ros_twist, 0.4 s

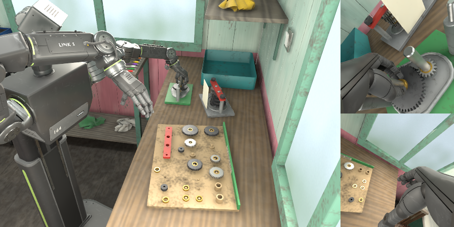R 424 7 416, 0 0 -100, 100 0 0, 81, tips 13 -10 103, 18 89 104, 3 90 105, -11 90 102, -24 88 86. L 209 780 60, -12 -1 -99, -93 -33 12, 15, tips 12 -27 104, 20 -53 105, 5 -55 105, -8 -36 47, -18 -35 42. Base. Camera 836 -567 883, -38 73 -57, 89 46 0

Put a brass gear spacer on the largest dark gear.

right_twist: {linear: {x: 0.000, y: 0.002, z: 0.000}, angular: {x: 0.00, y: 0.00, z: 0.00}}
right_gripper: {position: 0.081}
right_thumb: {thumb_x: 0.000, thumb_y: 0.000, thumb_z: 0.000}
right_index: {index_x: 0.000, index_y: 0.000, index_z: 0.000}
right_middle: {middle_x: 0.000, middle_y: 0.000, middle_z: 0.000}
right_ring: {ring_x: 0.000, ring_y: 0.000, ring_z: 0.000}
right_little: {little_x: 0.000, little_y: 0.000, little_z: 0.000}
left_twist: {linear: {x: 0.001, y: 0.000, z: 0.075}, angular: {x: 0.00, y: 0.00, z: 0.00}}
left_gripper: {position: 0.025}
left_thumb: {thumb_x: 0.000, thumb_y: 0.019, thumb_z: -0.001}
left_index: {index_x: 0.001, index_y: -0.018, index_z: 0.001}
left_middle: {middle_x: 0.000, middle_y: -0.018, middle_z: 0.000}
left_ring: {ring_x: 0.000, ring_y: 0.000, ring_z: 0.000}
left_little: {little_x: 0.000, little_y: 0.000, little_z: 0.000}
cmd_vel: {linear: {x: 0.000, y: 0.000}, angular: {z: 0.000}}
